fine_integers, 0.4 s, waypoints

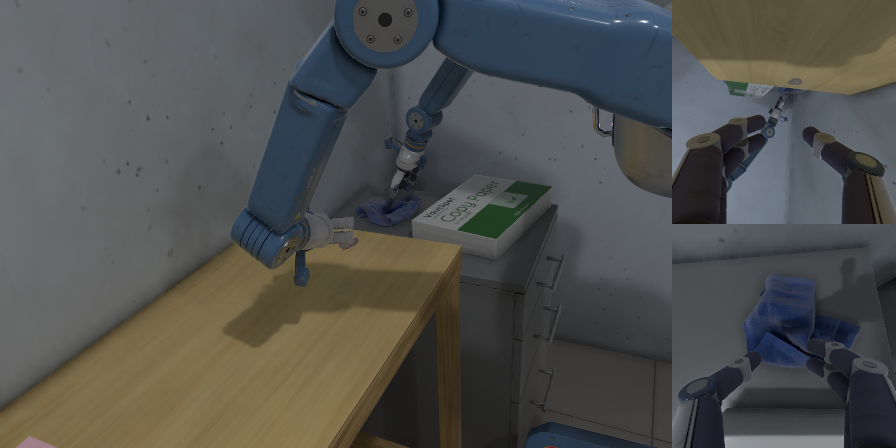R 697 -429 92, 39 -12 -91, -12 -99 8, 49, tips 0 -34 145, 12 33 146, -12 33 146. L 593 151 265, 16 -90 -41, 98 17 0, 40, tips 0 29 145, 12 -28 146, -12 -28 146. Camera 156 868 664, 46 -78 -42, -88 -46 -11
69744,-42861,9232,29739,-1558,6083,4898,0,-3357,14520,1152,3252,14619,-1152,3251,14619,59340,15121,26533,13555,16125,-8753,3986,0,2906,14532,1152,-2790,14649,-1151,-2791,14649

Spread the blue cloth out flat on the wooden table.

70901,-43194,3335,29726,-1528,6075,4930,0,-3387,14525,1151,3286,14625,-1151,3286,14624,59348,15097,26521,13556,16122,-8760,3985,0,2916,14529,1152,-2750,14640,-1151,-2750,14640
